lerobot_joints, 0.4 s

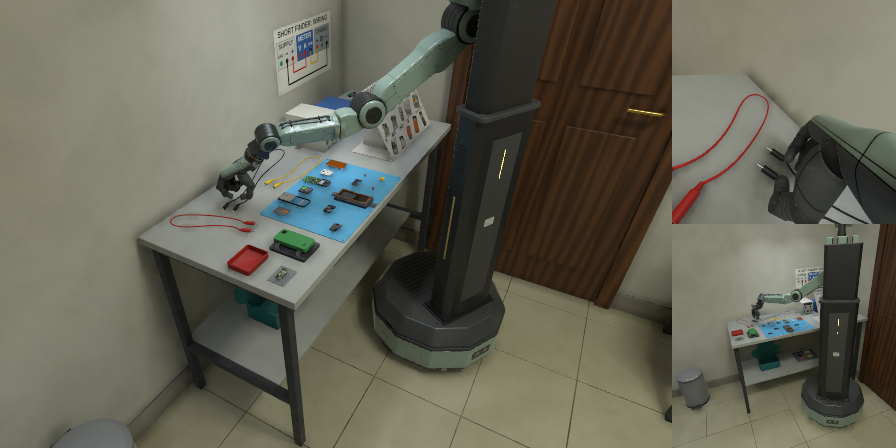R joints -80 48 42 -22 -60 42, 258 767 834, -3 2 -100, 71 71 0, 12, tips 22 34 129, 23 79 130, 8 52 90, -13 48 80. Torso joints 625. Base. Camera -1042 1133 1668, 70 -41 -59, -51 -86 -1
{"j1.pos": -80.5, "j2.pos": 48.3, "j3.pos": 42.1, "j4.pos": -22.1, "j5.pos": -59.9, "j6.pos": 41.9, "grip.pos": 10, "thumb_x.pos": 22.3, "thumb_y.pos": 34.5, "thumb_z.pos": 128.6, "index_x.pos": 23.2, "index_y.pos": 78.9, "index_z.pos": 130.3, "middle_x.pos": 7.9, "middle_y.pos": 52.3, "middle_z.pos": 89.9, "ring_x.pos": -13.3, "ring_y.pos": 48.3, "ring_z.pos": 79.9, "t1.pos": 624.9, "forward.pos": 0.0, "left.pos": 0.0, "turn_left.pos": 0.0}

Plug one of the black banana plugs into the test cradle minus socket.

{"j1.pos": -81.1, "j2.pos": 47.1, "j3.pos": 41.8, "j4.pos": -25.1, "j5.pos": -56.6, "j6.pos": 44.4, "grip.pos": 4, "thumb_x.pos": 22.3, "thumb_y.pos": 39.5, "thumb_z.pos": 128.6, "index_x.pos": 24.2, "index_y.pos": 73.9, "index_z.pos": 130.3, "middle_x.pos": 7.9, "middle_y.pos": 52.1, "middle_z.pos": 89.4, "ring_x.pos": -13.7, "ring_y.pos": 48.3, "ring_z.pos": 79.9, "t1.pos": 624.8, "forward.pos": 0.1, "left.pos": 0.0, "turn_left.pos": 0.0}
